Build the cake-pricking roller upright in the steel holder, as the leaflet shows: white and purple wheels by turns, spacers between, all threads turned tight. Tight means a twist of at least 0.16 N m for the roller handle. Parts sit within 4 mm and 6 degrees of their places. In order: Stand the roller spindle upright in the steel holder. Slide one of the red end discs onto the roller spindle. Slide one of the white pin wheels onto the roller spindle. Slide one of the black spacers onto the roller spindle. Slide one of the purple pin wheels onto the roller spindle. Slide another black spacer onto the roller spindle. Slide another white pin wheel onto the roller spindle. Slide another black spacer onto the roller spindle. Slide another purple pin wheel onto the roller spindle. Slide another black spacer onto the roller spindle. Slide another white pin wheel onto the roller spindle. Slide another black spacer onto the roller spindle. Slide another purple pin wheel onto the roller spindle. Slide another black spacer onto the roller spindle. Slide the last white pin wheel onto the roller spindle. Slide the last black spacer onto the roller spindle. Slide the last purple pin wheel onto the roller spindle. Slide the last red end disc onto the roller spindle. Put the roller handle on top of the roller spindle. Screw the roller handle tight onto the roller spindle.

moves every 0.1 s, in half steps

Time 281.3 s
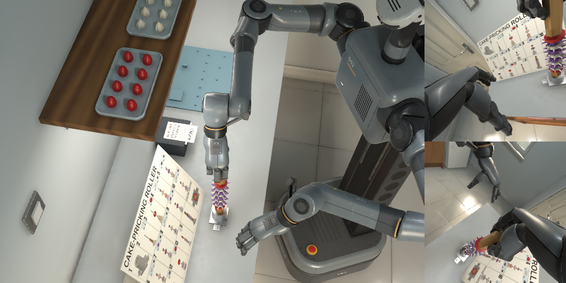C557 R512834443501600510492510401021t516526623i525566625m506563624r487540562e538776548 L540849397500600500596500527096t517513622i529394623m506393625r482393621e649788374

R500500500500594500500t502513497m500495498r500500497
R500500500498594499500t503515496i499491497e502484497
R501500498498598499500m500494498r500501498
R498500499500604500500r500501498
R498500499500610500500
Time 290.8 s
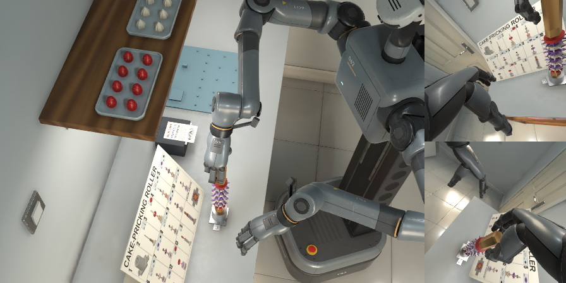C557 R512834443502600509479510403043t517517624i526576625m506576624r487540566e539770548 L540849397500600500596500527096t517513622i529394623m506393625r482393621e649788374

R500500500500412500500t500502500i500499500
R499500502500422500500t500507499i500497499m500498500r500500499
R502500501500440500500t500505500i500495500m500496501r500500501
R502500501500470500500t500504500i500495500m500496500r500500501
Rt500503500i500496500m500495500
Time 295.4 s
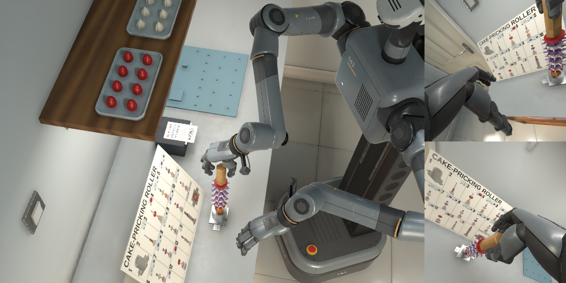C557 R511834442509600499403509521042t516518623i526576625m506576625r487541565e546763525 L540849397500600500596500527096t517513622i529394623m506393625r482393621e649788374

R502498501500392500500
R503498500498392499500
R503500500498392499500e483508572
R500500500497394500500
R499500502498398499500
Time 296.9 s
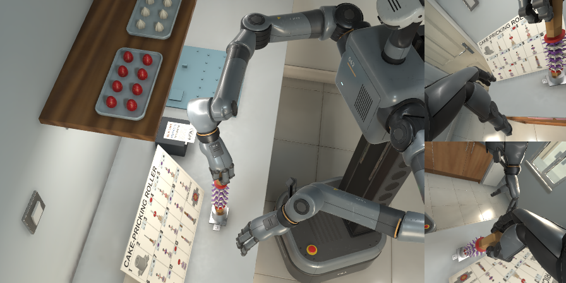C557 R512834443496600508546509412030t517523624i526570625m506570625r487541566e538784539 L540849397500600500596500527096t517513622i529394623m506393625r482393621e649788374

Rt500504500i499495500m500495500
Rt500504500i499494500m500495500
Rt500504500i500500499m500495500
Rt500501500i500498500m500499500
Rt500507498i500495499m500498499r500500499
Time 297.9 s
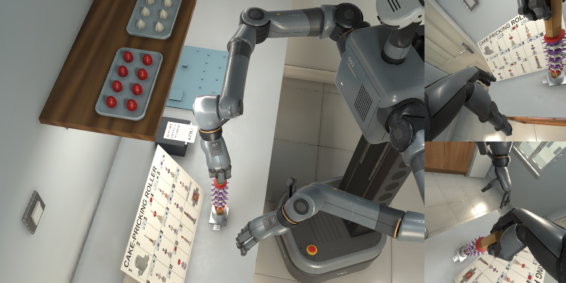C557 R511834443498600509520509402022t516527623i525566625m506564624r487541562e538783543 L540850397500600500596500527096t517513622i529394623m506393625r482393621e649788374

R502498501500588500500t503513497i499491498m500495498r500500497e500458540
R502498501500594500500t503515497m500494498
R501500498500594500500t503515496i499490497r500501497
R500500497498598499500e501494498
R498500499498604499500r500501498
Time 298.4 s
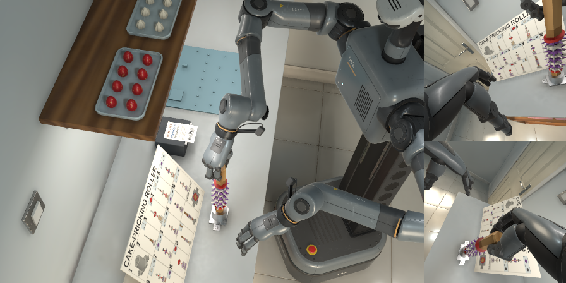C557 R512835443506600507437509423021t516527623i525566625m506564624r487542558e538775549 L540850397500600500596500527096t517513622i529394623m506393625r482393621e649788374

R498500499498608499500
R498500499500610500500
R498500499500608500500e511492428
R498500499501608498500
R500500500501602498500e521494418
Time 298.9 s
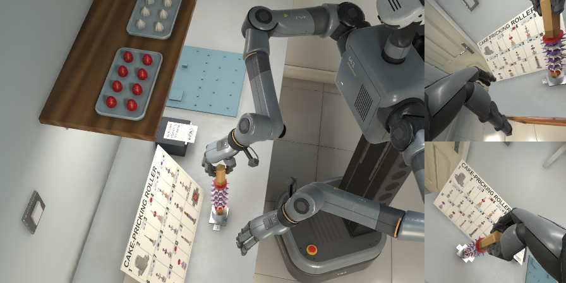C557 R512834443509600498401509511021t516527623i525566625m506564624r487542557e540774534 L540849397500600500596500527096t517513622i529394623m506393625r482393621e649788374

R500500500501588498500e524492428
R500500500501560498500
R502500501501528498500
Rt504516496r500501500
Rt504513497i499492498m500496499
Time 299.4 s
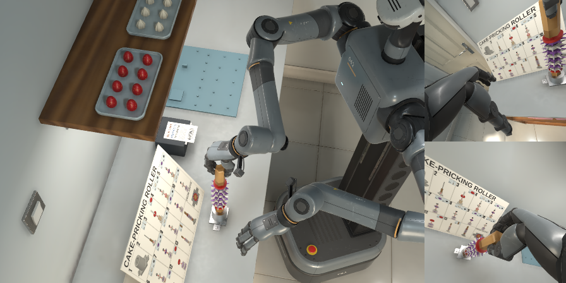C557 R511834443508600496411509545021t516527623i525566625m506564624r486543557e544773524 L540849397500600500596500527096t517513622i529394623m506393625r482393621e649788374

hold
R501500498500498500500t501506499i500496499m500498499
R501500498500496500500t499500500i500499500m500500499r500499500
R500500500500494500500t499499500i500501500m500501500
R499502502500494500500t499499500i500502500m500502500
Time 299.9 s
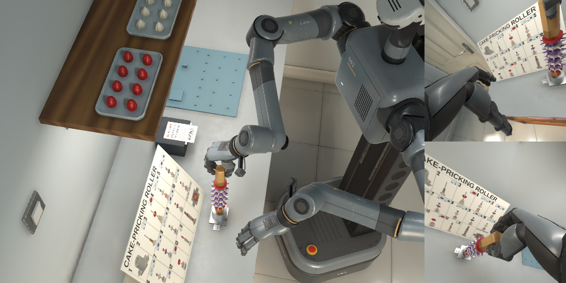C557 R511834442508600496410509542024t516525624i525567625m506564624r487542557e544773524 L540849397500600500596500527096t517513622i529394623m506393625r482393621e649788374

R499502502500496500500t500498499m500503500
R500500500500496500500t500497500i500503500m500504500
R500498500500484500500t500492500i501508500m500510501r500499504
R500498500500462500500r500498506
R502500501500436500500t501496500m500506500r500498506e486490549
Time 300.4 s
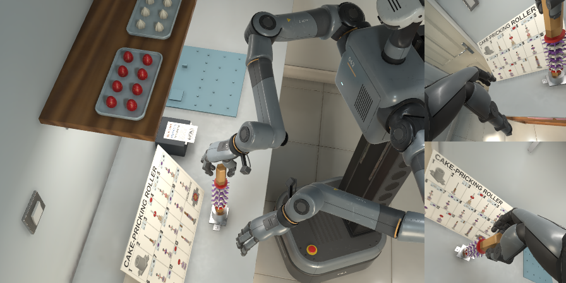C557 R512835442509600498403509522041t516518623i526575625m506575625r487540562e543773528 L540850396500600500596500527096t517513622i529394623m506393625r482393621e649788374

R500500503500412500500r500500505
R500498503499400502500m500501500r500500504e484496575
R502498501499396502500
R503498500500396500500
R501498498498398499500e494510548
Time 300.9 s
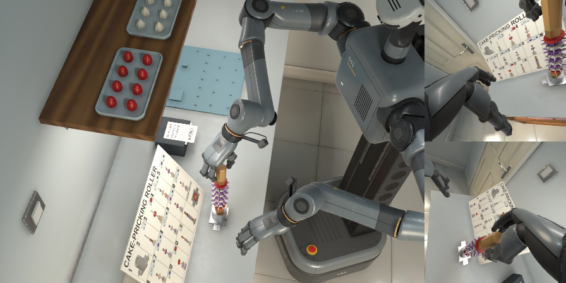C557 R512834443507600507424509435043t517517623i526576625m506576625r487540566e539773545 L540849397500600500596500527096t517513622i529394623m506393625r482393621e649788374

R500500500498400499500
R500500500500402500500
R500500500500404500500
R500500500500406500500
R500498500500406500500t500501500i500499500
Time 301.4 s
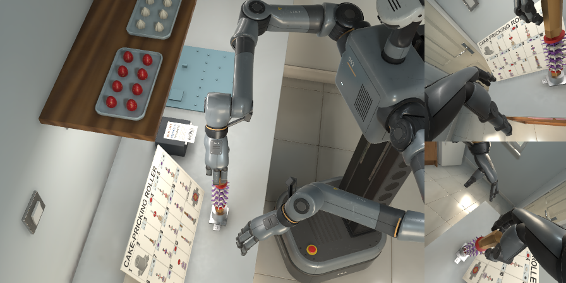C557 R512835443499600510503510401043t517517623i526576625m506576625r487540566e538779548 L540849397500600500596500527096t517513622i529394623m506393625r482393621e649788374

R502498501500416500500t500506500i500497500m500497500
R502500501498432499500t500503500i500496500
R502502501498462499500t500504500i499494500m500495500
Rt500504500i499494500m500495500
Ri499494500m500495500
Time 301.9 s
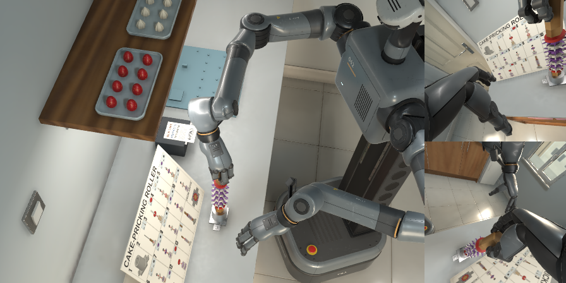C557 R512835443497600508542508410030t517523623i525569625m506570625r487540566e538785540 L540849397500600500596500527096t517513622i529394623m506393625r482393621e649788374

R499498502t500504500i499494500m500495500
Rt500504500i500498499m500495500
Rt500499500i500499499m500495500
Rm500495500
Rt500505499i500497499m500499499
Rt501513497i500494499m500498498r500501498
Rt501514497m500497498r500500497
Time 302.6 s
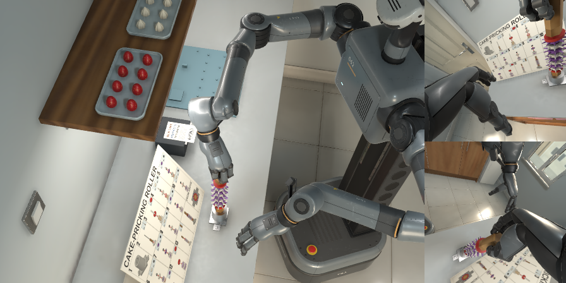C557 R512835443497600508542509410024t517525623i525566624m506565624r487540566e538785540 L540849397500600500596500527096t517513622i529394623m506393625r482393621e649788374

Ri499494499r500500497
R500498500502506501500i499493499m500495499r500500497
R500498500502528501500m500495498r500500497e499482522
R500500500500552500500i499493498r500500497
R499500502500574500500t502512497r500500497
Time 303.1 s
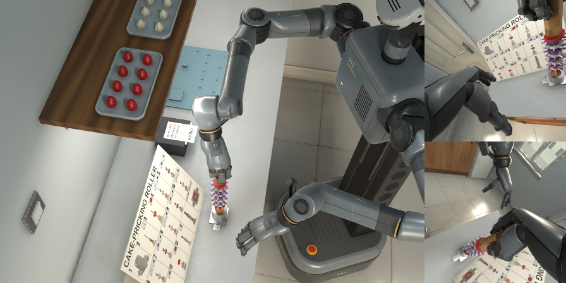C557 R512835443498600509523509403023t516526623i525566625m506565624r487540561e538782544 L540850397500600500596500527096t517513622i529394623m506393625r482393621e649788374

R500500503500588500500m500495498
R502500501500594500500t502514497i499493498m500494498r500501498
R501500498500594500500t502515497i499492498m500493498r500501498e505460506
R500500497498596499500
R500500497498600499500t502515496r500501499
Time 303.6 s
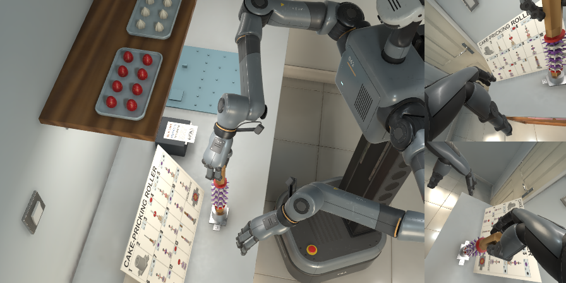C557 R512835443505600508442509419023t516526624i525566625m506565624r487541557e539772549 L540849397500600500596500527096t517513622i529394623m506393625r482393621e649788374

R500500497500602500500e507482458
R498500499500600500500
R498500499500600500500e512490434
R500500500501600498500
R500500500501590498500
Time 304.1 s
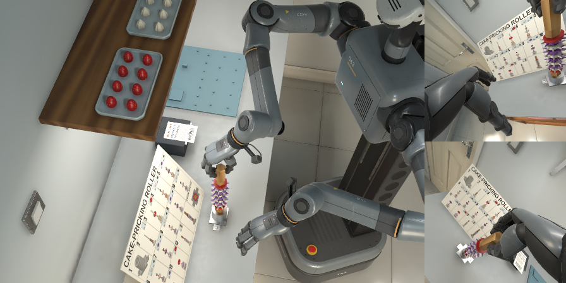C557 R511835443509600500400509498023t517526623i525566625m506565625r487542557e541770534 L540849397500600500596500527096t517513622i529394623m506393625r482393621e649788374

R500502500500576500500
R502502501500548500500e513502460
R502500501501518498500
hold
hold
